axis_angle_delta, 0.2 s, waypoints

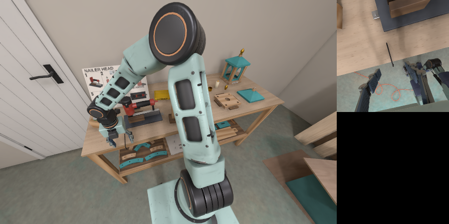R 367 261 50, 4 0 -100, 0 -100 0, 82. Base. Camera -3 111 616, 66 -20 -72, -30 -96 0

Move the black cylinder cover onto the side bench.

position: 0.0 0.1 5.2; rotation: -0.01 -1.00 0.00 5.2
base: 0.0 0.0 0.0
